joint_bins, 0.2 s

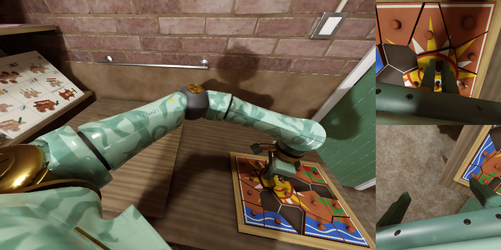R joints 102 78 -72 122 -128 131 -158, 402 -364 999, 1 1 -100, 42 91 1, 110. L joints 101 0 -101 72 121 -94 25, 522 -49 847, 0 -1 -100, 97 25 0, 12. Torso joints 244. Base. Head 37 42. Camera 174 50 1284, 59 45 -67, 60 -80 0

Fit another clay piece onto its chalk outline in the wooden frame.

128 128 128 128 128 128 128 255 126 127 128 126 126 129 127 0 128 128 128 128 128 128
